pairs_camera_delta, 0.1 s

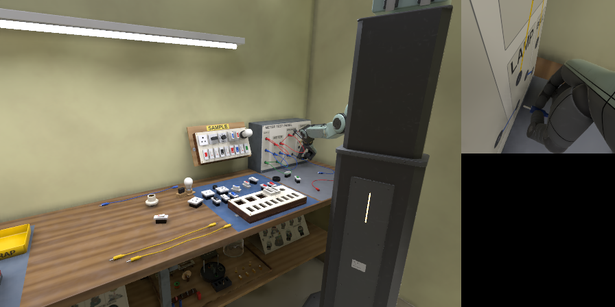R 495 42 1752, -34 81 48, 85 4 53, 0, tips 23 42 129, 25 66 131, 8 54 78, -14 50 70. Base. Camera 551, 0 -96 -26

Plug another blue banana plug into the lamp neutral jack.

position x=-2 y=-2 z=+3 rotation rx=+0.0 ry=-1.4 rz=-0.4 thumb thumb_x=+1 thumb_y=+3 thumb_z=-1 index index_x=+1 index_y=-4 index_z=-2 middle middle_x=+0 middle_y=+0 middle_z=+0 ring ring_x=+0 ring_y=+0 ring_z=+0
